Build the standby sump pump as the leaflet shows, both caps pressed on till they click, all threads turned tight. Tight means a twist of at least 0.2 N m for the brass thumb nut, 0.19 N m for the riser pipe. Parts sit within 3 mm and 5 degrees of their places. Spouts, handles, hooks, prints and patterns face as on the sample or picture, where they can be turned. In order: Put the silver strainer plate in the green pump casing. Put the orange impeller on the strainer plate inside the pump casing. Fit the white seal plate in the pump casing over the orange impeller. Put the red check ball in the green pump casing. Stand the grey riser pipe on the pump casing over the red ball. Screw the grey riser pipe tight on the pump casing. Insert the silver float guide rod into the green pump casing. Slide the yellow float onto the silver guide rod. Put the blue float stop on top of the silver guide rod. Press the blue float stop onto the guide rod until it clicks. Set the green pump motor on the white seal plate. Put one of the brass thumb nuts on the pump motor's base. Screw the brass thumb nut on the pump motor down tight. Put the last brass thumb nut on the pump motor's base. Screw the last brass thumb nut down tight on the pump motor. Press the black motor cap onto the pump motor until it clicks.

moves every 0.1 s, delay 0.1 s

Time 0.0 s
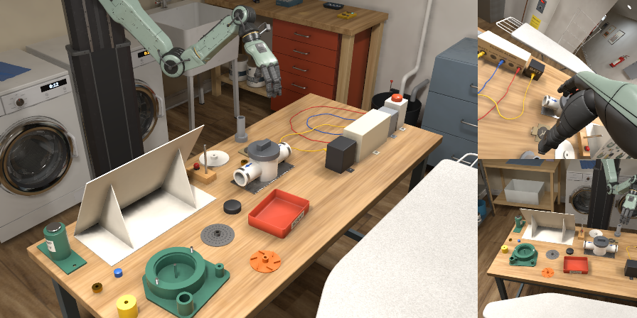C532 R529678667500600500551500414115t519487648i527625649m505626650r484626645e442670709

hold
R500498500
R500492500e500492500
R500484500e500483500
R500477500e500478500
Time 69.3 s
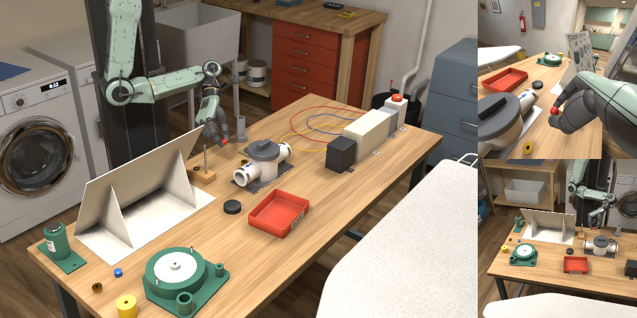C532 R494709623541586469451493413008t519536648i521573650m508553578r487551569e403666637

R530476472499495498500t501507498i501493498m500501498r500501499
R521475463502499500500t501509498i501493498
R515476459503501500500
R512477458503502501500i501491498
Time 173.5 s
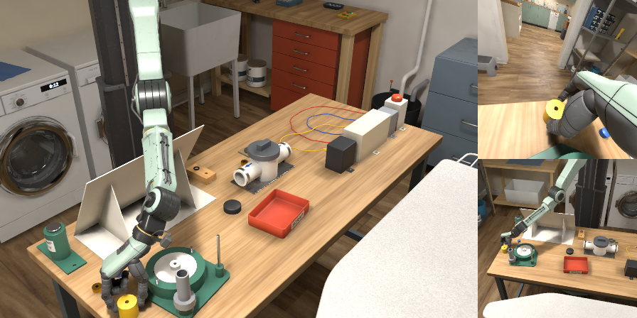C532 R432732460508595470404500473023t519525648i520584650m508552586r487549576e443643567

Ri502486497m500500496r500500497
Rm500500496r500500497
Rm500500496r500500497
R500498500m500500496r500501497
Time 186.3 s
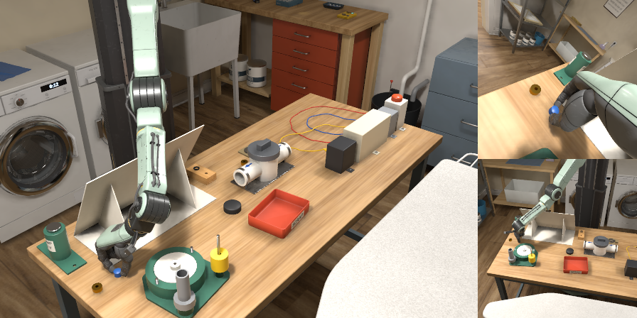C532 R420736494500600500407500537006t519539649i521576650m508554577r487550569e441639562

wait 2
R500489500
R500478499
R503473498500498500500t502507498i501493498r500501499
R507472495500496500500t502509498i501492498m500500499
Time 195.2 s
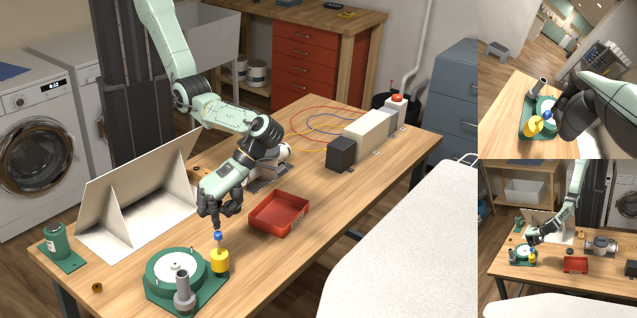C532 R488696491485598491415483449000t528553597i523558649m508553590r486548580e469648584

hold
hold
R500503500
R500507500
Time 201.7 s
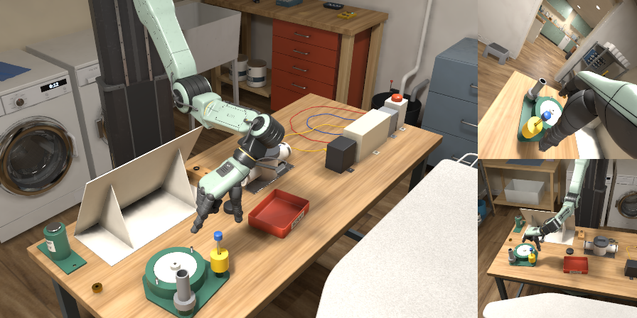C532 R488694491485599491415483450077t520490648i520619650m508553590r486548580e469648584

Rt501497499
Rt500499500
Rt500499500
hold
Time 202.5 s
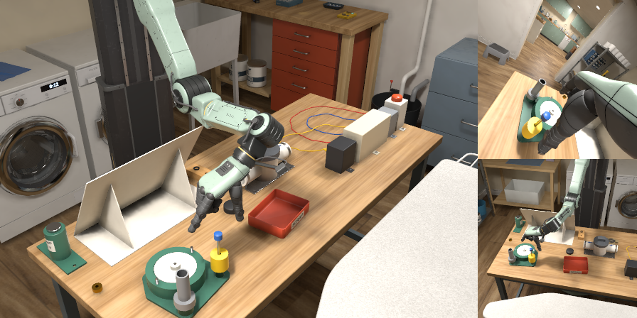C532 R486689490486598488416482449076t520492648i520622649m508553590r486548580e467650586

R482456498493497497500i500490501
R481451497492496497500t500506500i500490500
R480451497492496498500t500503499i500490500
R475454499492494499500t500502498i500496500
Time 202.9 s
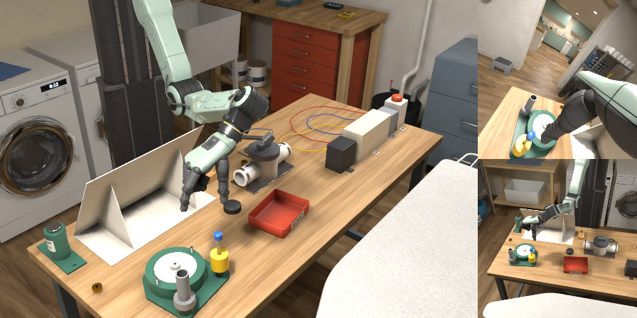C532 R478668489492597476418480446058t520503649i520608650m508553590r486548580e462653588

R469458501493492501500i500496500
R460467505494489503500t500504500
R454477509495486504500t500504500
R450489512496485506500i500497500m500500499r500500499
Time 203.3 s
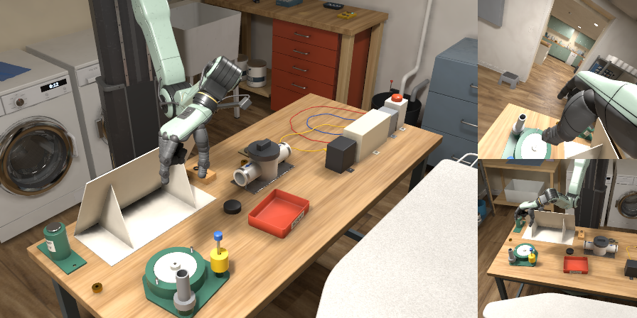C532 R462653491494594466429472435053t520506649i520604650m508553590r486548580e452659595

R449498514497484508500t500508500i500492500m500500497r500500497
R449505515497484509500t500501500i499500500m500499500r501500500
R450507515498484509500i500502500m500500501r500500501
R452507515498485508500
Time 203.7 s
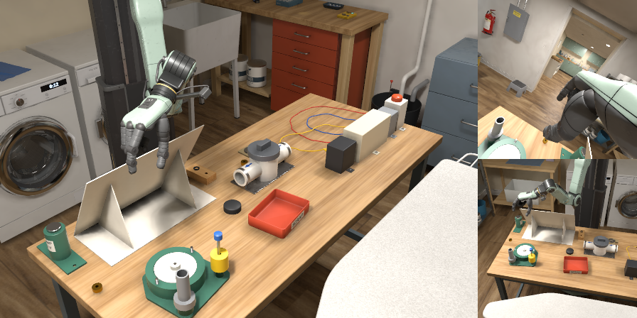C532 R443653496492592462448463423047t520510649i519601650m508552589r487548579e438666611

R453507514498485508500t499499500
R456506513498486508500
R459506512499487507500
R461506512499487507500
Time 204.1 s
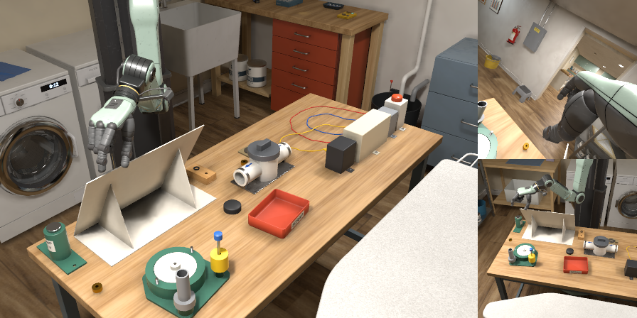C532 R423656502490590458471457415050t519509649i520603650m508553590r486548580e432668624

R461506512499488507500
R461506512499488506500
R461508512499488507500
R461512512501487508500
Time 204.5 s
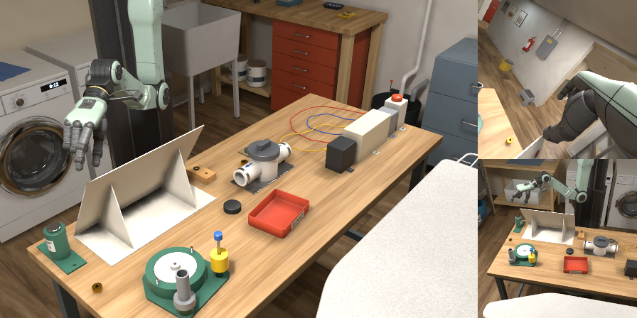C532 R405658508490589455492454412050t519509649i520603650m508553590r486548580e431669630

R462518511504487508500
R464527509507488509500
R469537507510490510500
R477544505513493510500
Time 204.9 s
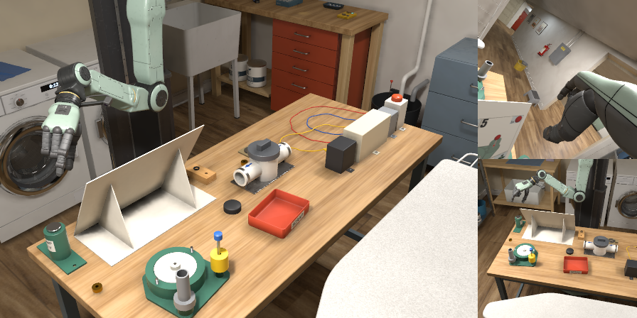C532 R389668513487590459515461409050t519509649i520603650m508553590r486548580e428668627

R485548503516495509500
R491549502517497509500
R494549500516498509500
R494547499513499507500
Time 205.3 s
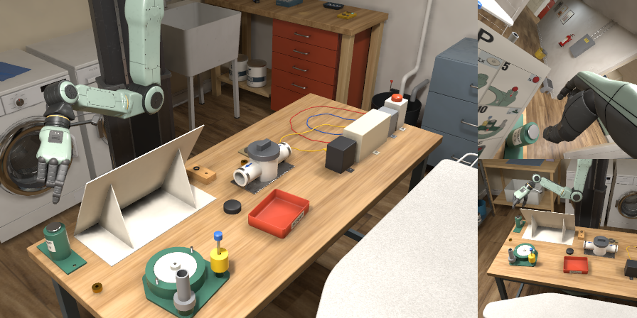C532 R382693515475595482526489404050t519509649i520603650m508553590r486548580e425668623

R493542499510499505500
R494531500506499503500
R495519500502500502500
R497508500
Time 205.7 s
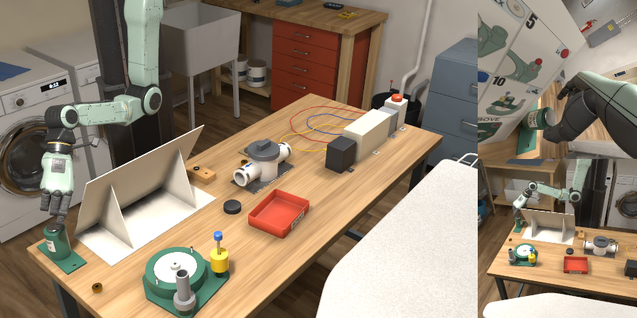C532 R379707515471595492527500404050t519509649i520603650m508553590r486548580e425668621

R500502500
hold
hold
hold
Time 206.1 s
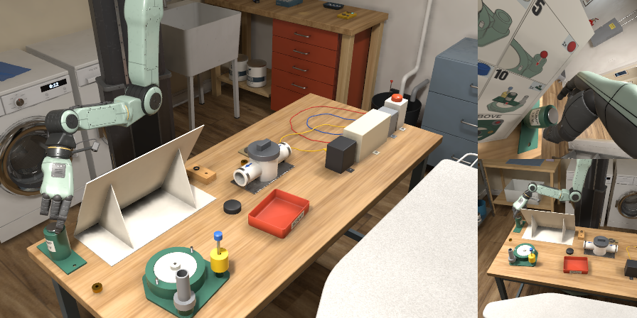C532 R379708515470595491527500404050t519509649i520603650m508553590r486548580e425668621

R495512498
R491523497
R491526497
R492523497t500501500i499498500
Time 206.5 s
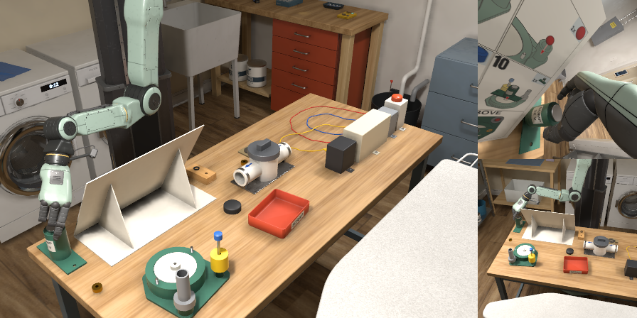C532 R376715514471595492527500404050t519509649i520603650m508553590r486548580e424668620

R495516499t500505500i499495500
R498507500i500495500
R500502500i500495500
Rt500504500i500495500
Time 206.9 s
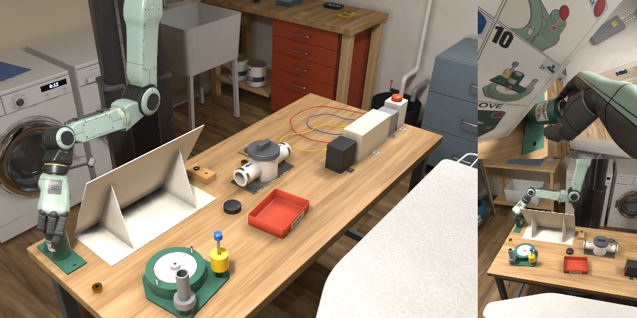C532 R374720514470595491527500404043t519513649i519598650m508553590r486548580e423667619

Rt500504500i500495500
Rt500504500i500495500
Rt500504500i500495500
Rt500504500i500495500
Rt500504500i500499500
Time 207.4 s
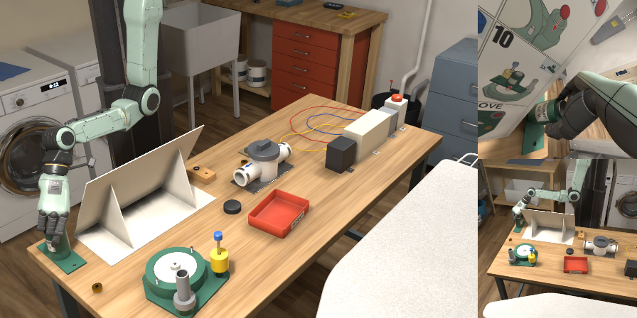C532 R374720514470595491527500404035t519519649i519593650m508553590r486548580e423667619

Rt500499500
Rt501513498i502485498m500500498r500500498
Rt502528494i504470493m500500496r500500496
Rt504540488i506459487
Rt504539489m500500496r500500496
Rt504540488i507459487m500500496r500500497
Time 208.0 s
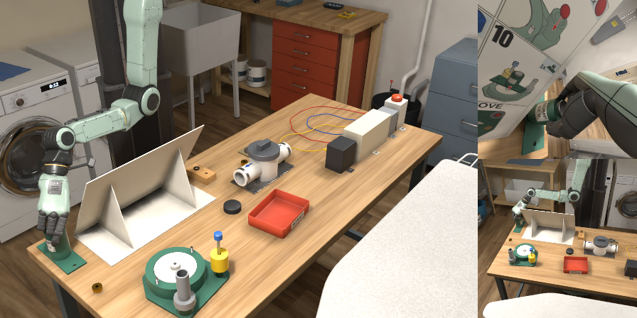C532 R374720514470595491527500404031t519522648i519591650m508553585r486549576e423667619

Rr500500497
Rm500500496r500501497
R501498501
R501489501m500500496r500501497
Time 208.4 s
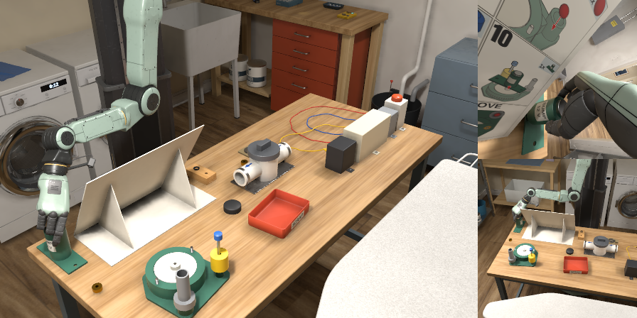C532 R374720514471595491527499404031t520522649i523591650m508553581r486549572e423668620

R501478500
R502468495500498500500m501500497r500501497
R505464489500495500500m500501497
R509471479500490500500
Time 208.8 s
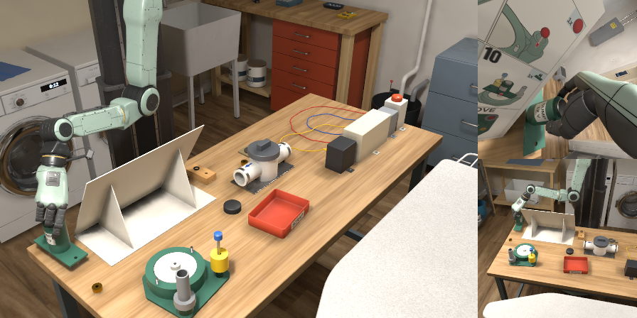C532 R376708510471595490532500405031t519522649i524591650m508553576r486551569e422667617

R512481469500485500500t505540488r500501498
R514487463500482500500
R515487462500482500500
R516487464500482500500
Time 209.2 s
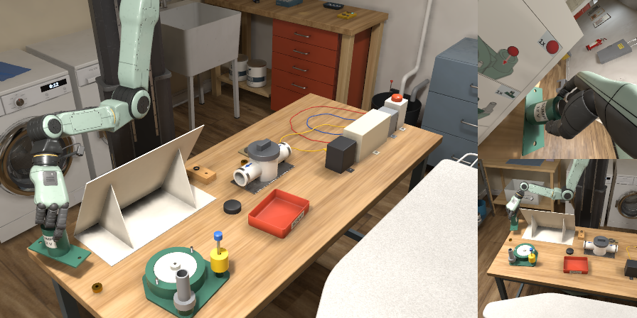C532 R382703494474595483556501417031t520522649i524591650m508554576r486551567e416663603

R517487467499482499500
R520488472499482499500
R522488476500482500500
R525490482500482500500t506540488
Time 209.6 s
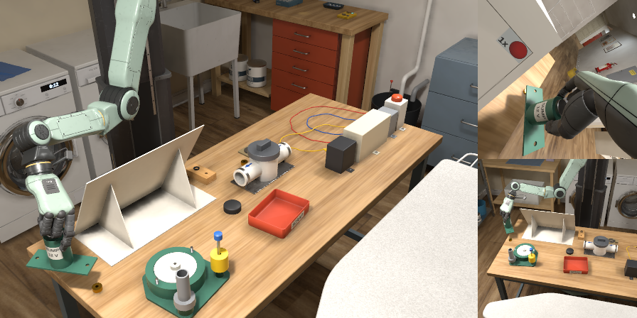C532 R391699481480595477577501436031t520522649i524591650m508554576r486551567e411656589

R529491488499482499500
R532492495500482499500
R535492501500482500500
R538494506500482500500
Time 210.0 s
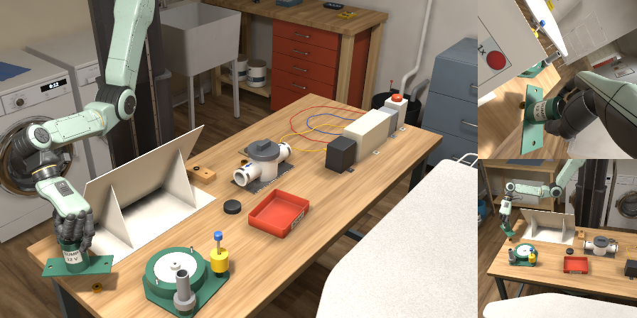C532 R403698479486595472590500456032t522521649i524591650m508554576r486551567e412653583

R540495509500482499500
R541495509500482499500
R540495509500482500500
R540495510501482499500
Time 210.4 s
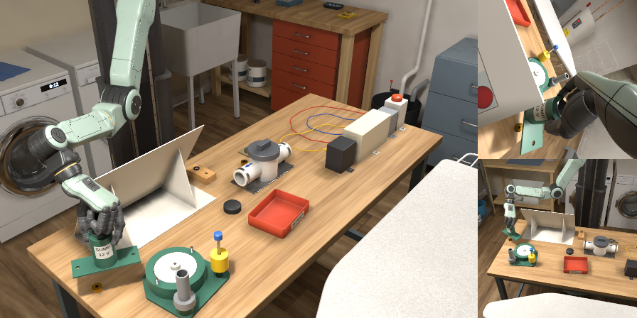C532 R421697482494595469598501482032t523521649i524591650m508554576r486551567e417654582

R540495510501482499500
R540495510500482500500
R540496510500482500500
R540496509501482499500
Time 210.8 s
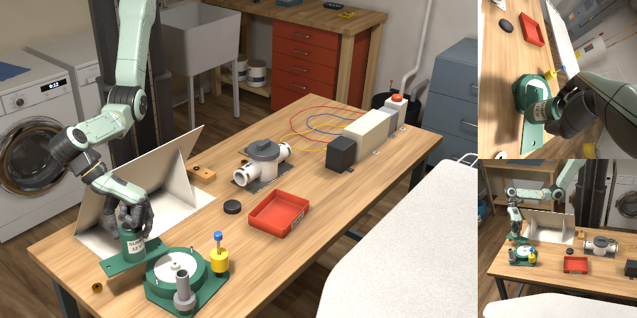C532 R440696485502595469600501510032t523521649i524591650m508554576r486551567e423653579

R540496509501482499500
R538498508500483500500
R534503508500485500500
R522510506501490499500
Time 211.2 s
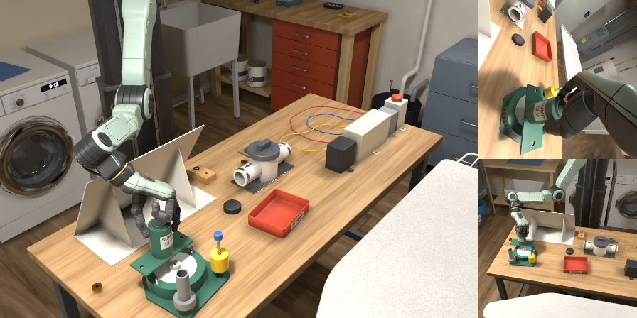C532 R458698489511595471593500537032t523521649i524591650m508554576r486551567e429651575

R510514504501495499500t505541488
R501508502
R499500501
hold
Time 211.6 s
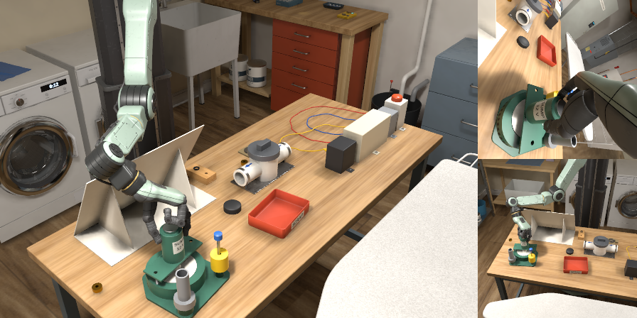C532 R459702489512595472592500539032t525521649i524591650m508554576r486551567e429650575

hold
hold
hold
hold
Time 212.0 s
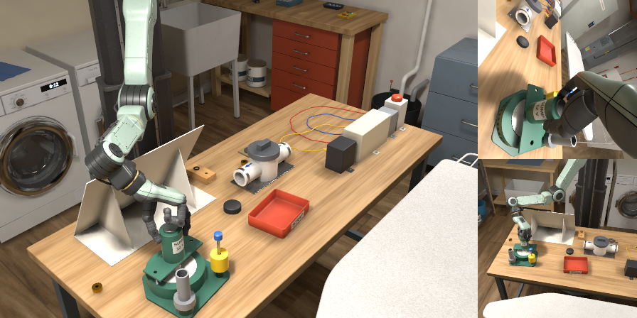C532 R459702489512595472592500539032t525521649i524591650m508554576r486551567e429650575

R499496501
hold
hold
hold
R500497500499499500500
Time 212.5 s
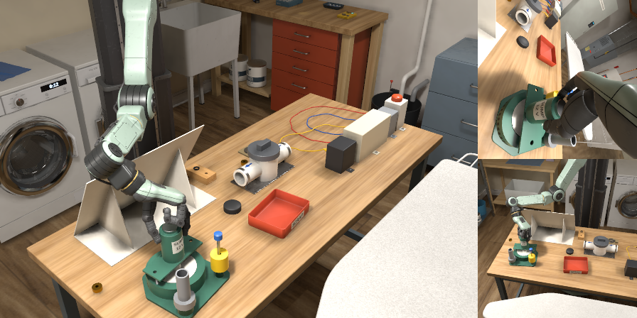C532 R459702489512595472592500539032t525521649i524591650m508554576r486551567e429650575

R501498498497498499500
R501499497496498499500
R501500498497498499500
R500501500
